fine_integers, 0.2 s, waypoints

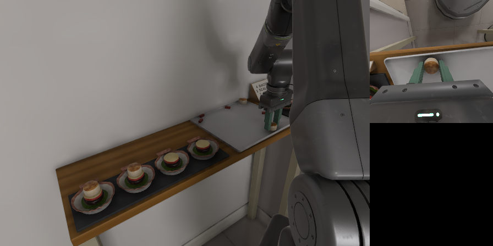R 293 -465 23, 0 1 -100, 35 94 0, 35. Base. Camera 104 265 443, 54 -68 -49, -80 -60 -6
29291,-46476,2250,-5512,-30887,-78,3480,0,0,0

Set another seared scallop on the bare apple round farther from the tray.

29323,-46328,4200,-5510,-30891,-72,3452,2,-5,0
